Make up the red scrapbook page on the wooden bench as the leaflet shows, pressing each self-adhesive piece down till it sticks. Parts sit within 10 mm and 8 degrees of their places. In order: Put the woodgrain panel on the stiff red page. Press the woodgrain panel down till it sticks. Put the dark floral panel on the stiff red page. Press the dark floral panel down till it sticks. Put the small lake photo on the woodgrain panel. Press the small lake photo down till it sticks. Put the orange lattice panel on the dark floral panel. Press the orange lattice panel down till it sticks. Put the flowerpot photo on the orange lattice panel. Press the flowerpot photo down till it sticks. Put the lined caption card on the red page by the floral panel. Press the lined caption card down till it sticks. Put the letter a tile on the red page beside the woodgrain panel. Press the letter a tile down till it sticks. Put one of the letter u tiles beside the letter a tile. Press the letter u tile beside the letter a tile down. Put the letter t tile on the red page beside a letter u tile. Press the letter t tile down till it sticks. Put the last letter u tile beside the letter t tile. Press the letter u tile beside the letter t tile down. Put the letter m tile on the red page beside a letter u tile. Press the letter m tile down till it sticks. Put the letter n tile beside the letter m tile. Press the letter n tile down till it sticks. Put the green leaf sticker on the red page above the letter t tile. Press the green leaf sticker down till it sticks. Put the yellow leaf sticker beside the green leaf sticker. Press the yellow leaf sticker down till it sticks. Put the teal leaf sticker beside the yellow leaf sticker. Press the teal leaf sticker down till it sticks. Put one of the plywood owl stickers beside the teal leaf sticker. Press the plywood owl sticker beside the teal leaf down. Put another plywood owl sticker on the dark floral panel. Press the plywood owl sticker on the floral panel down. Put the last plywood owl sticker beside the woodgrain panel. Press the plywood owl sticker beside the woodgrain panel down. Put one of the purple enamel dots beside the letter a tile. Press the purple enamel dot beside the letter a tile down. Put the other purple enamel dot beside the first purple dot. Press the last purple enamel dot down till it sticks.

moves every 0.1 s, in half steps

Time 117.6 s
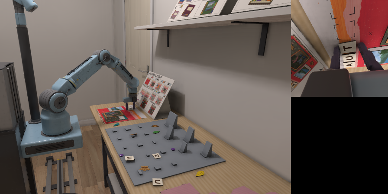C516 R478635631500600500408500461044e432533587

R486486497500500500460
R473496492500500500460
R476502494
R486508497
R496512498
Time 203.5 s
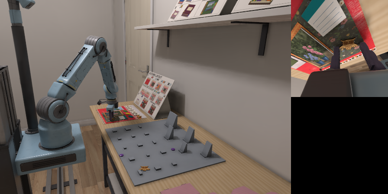C516 R445633584500600500495500400041e434512543

R504504472500500500460
R503510484
R500512494
R500510498
R500508500
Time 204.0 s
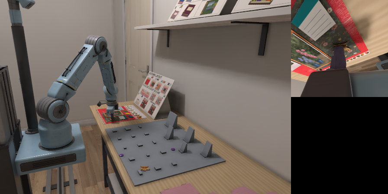C516 R446635580500600500495500400000e434512542

hold
hold
R500498500500500502510
R500486498
R503468490
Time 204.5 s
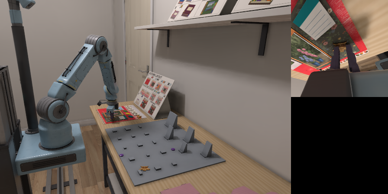C516 R446633579499600500495500400016e435511541

R508454477
R520454451500496500500
R528460424500492500503
R536470402500490500500
R541480391500488500508
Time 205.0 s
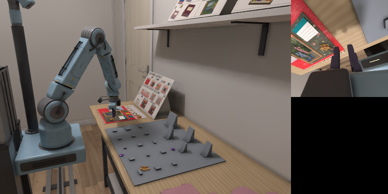C516 R453622561500600500502500400021e435501525

R543486385500486500500
R543490385500484500510
R543492385498482500500
R543496385498482500510e520490417
R541498385500484500500
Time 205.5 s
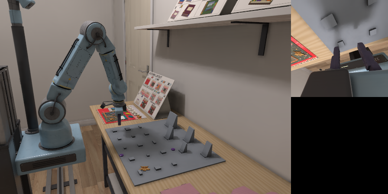C516 R465620529500600500517500402044e441496503

R543500385500484500506
R543502385500482500500
R543502385500482500500
R543504385500482500500
R543506385498482500500
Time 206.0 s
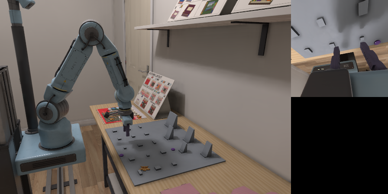C516 R477621497500600501534501406048e445496480

R543508383498482500500
R543508385500484500500
R543510387500484500500
R543512387500484500500e509526414
R543514391500486500500e507530416
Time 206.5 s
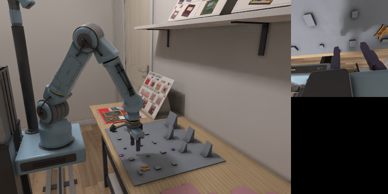C516 R489623466500600501548501412048e448502457

R540514397500490500500e506532426
R533516412498492500500e505530442
R526516430498494500500
R518514455
R510512475
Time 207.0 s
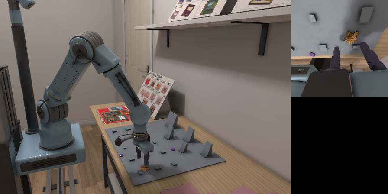C516 R497628447500600500553500415048e449510443

R503508490
hold
hold
hold
R502508498
R502518496
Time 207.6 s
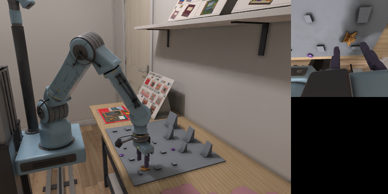C516 R497629446500600500553500415048e450511442

R502524496500502500500
R500526498
R500524498
R500518500
R500508500
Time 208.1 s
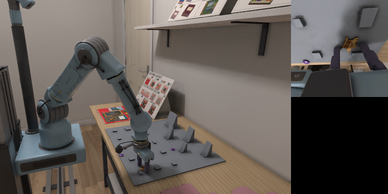C516 R497635445500600500552500415048e454514441

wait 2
R500500500
R500498498500500500479
R502498498
R502498498
R502500498
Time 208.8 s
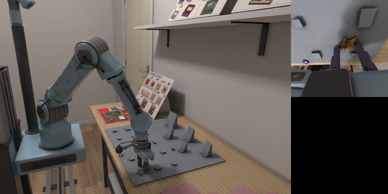C516 R498635445500600500552500415037e454514441

R502500496
hold
hold
hold
R498490500
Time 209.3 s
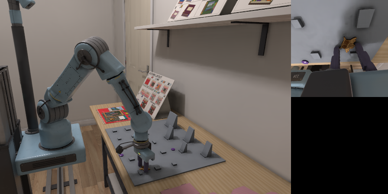C516 R498635444500600500552500415037e454515441

R498478502
R495464514
R490458531
R477458558500506500500
R467464584500514500500
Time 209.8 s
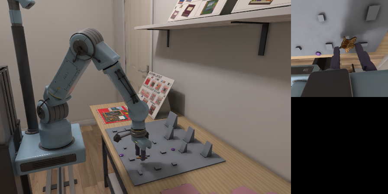C516 R494625454500600500549500413037e449507446

R462472601500520500500
R457478609500524500500
R457484611502528500500
R457488615502530500500
R457492613500530502500
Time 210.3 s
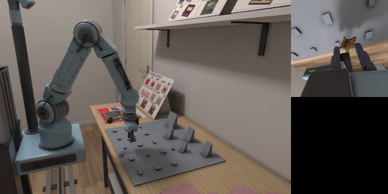C516 R483620484500600500526500403037e445498468

R457494613500530502500
R457494613500532500500e490488575
R459496611500534500500
R459498613500536500500
R457500615500536500500
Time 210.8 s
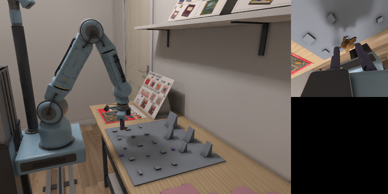C516 R471618515500600500494500400037e441494490

R457500615500536500500
R457500613500536500500
R457502613500536500500
R457504615502536500500
R459504613502536500500
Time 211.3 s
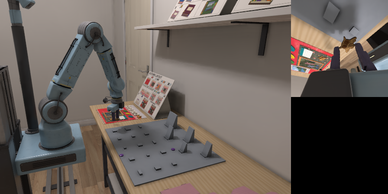C516 R458619546500600500461500408037e435496512

R459504615500536498500
R457504615500536500500
R457506615500534500500e475522568
R459506611500534500500
R459508615502534500500
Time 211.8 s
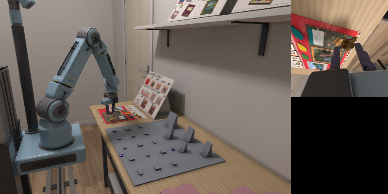C516 R447620577500600500433499426037e427502533

R457508615502532498500
R457510613500530498500
R457510615500528500500
R459512613502526500500
R459512609502524500500
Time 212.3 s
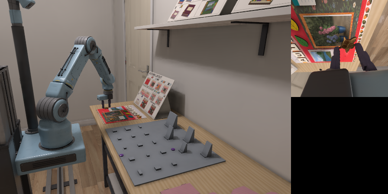C516 R434623608500600500415500447037e417512552

R462514601500522500500
R469514586500516498500
R477514566502508498500e487540535
R484512545
R492512523
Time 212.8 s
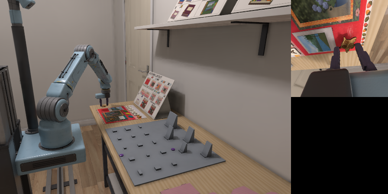C516 R427627627500600500410500456037e411524564

R495506510
hold
hold
R500500500
R500502500
R498510502
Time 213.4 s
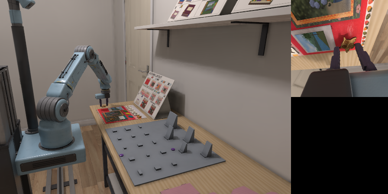C516 R427628628500600500410500456037e411526565

R498520502500502500500
R498530504
R498536504
R498530502
R498518500500500500510
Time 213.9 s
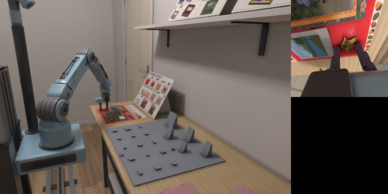C516 R426635628500600500410500456037e411530568

R500508500500500500507
R500504500
hold
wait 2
R502498500
hold
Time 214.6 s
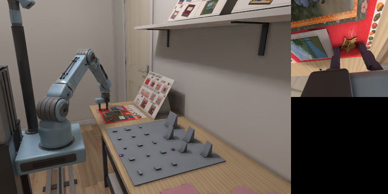C516 R426636628500600500410500456044e411531568

hold
hold
R498494500
R494488498500500500460
R485488489500500500460
R477496480500500500460
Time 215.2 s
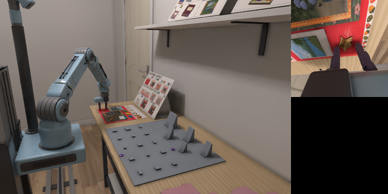C516 R424634627500600500410500456031e410529567

R483504485500500500463
R493510491
R498514496
R498512498
hold
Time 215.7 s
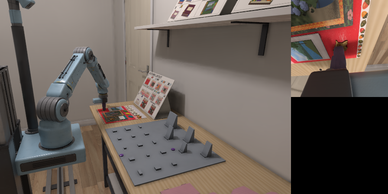C516 R423635625500600501410501456000e409528567

hold
R498498500498500500504
R500486498498500500510
R505468492
R516454481
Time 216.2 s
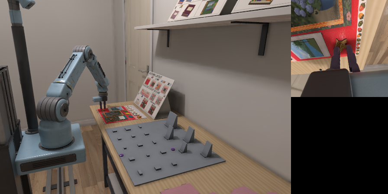C516 R423631624500600500410500456016e408526565

R533452458502496502500
R551460436500492502500
R567468419500488500500
R571476409500484500500e551454440
R576482404500484500503e555460438
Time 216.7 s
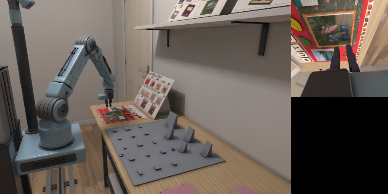C516 R439622604500600501415500447016e417513552

R578486406498482500505
R576490406498480500500
R578494404500480500508
R576496404500480502500
R576496404500478502507
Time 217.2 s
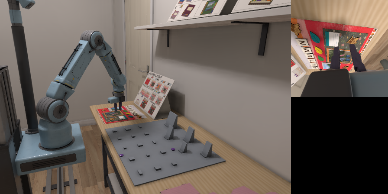C516 R461619578499600501427500432026e431505536

R578498404500478500500
R578500404498478500500
R576502406498476500500e551496436
R578502404500476500503
R578502402500478500500
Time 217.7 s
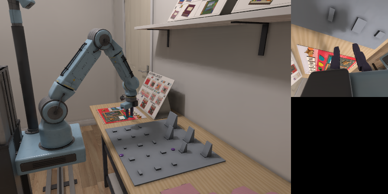C516 R482620551500600501444500417031e445503518

R576504404500478500500
R576506406500478500500
R578506406500478500500
R578506406500478500500
R578506404500478500500
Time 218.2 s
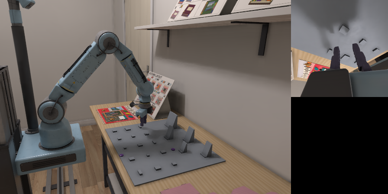C516 R503621525500600501462500407031e457506501

R578508404500478500500
R578510404498480500500e540530431
R576512406500482500500
R576512404500482498500
R573514409500484498500
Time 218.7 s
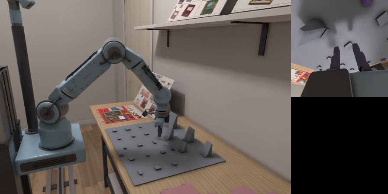C516 R525624499500600500480500402031e467515482

R569514415500486500500
R560516428500490500500
R547514443
R531514462500498500500
R516512479
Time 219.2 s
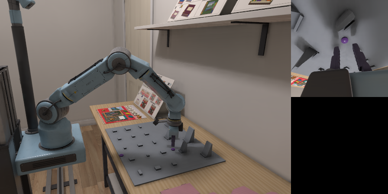C516 R537628483499600501487501401031e475525472

R507506492
R502500498
hold
R500500500
hold
R500508504
R498516506
